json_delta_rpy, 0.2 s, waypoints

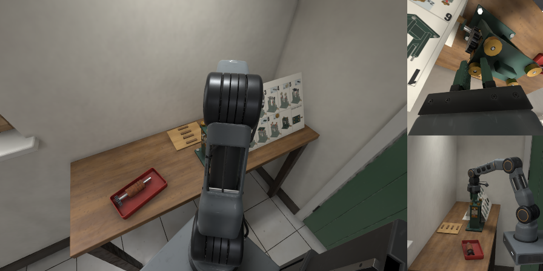R 343 -367 966, 0 1 -100, -38 92 1, 23. Base. Head -45 46. Camera -3 109 1443, 49 -49 -72, -71 -70 0

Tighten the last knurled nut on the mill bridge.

{"arm": {"position": {"x": 0.0, "y": 0.1, "z": 0.0}, "rotation": {"roll": -0.4, "pitch": 0.3, "yaw": -28.3}, "grip": 0.00}}
